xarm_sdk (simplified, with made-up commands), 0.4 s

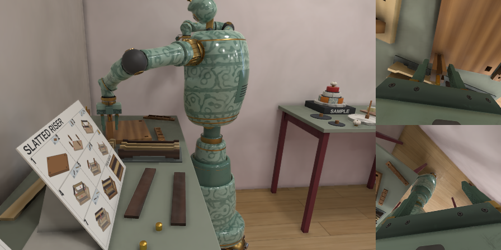R 361 -343 372, 0 -1 -100, -1 -100 1, 110. L 354 440 79, 1 0 -100, -72 -69 -1, 48. Base. Camera -501 1325 485, 42 -85 -31, -89 -45 4
right.set_servo_cartesian([361.1, -343.5, 372.1, 179.5, 0.2, -0.6])
right.set_gripper_position(850)
left.set_servo_cartesian([354.3, 440.2, 79.3, -179.6, 0.0, -46.3])
left.set_gripper_position(369)
base.move(0.0, 0.0, 0.0)

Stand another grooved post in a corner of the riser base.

right.set_servo_cartesian([361.4, -343.4, 371.7, 179.5, 0.2, -0.6])
left.set_servo_cartesian([354.9, 440.6, 85.8, -179.8, 0.0, -46.4])
base.move(0.0, 0.1, 0.0)
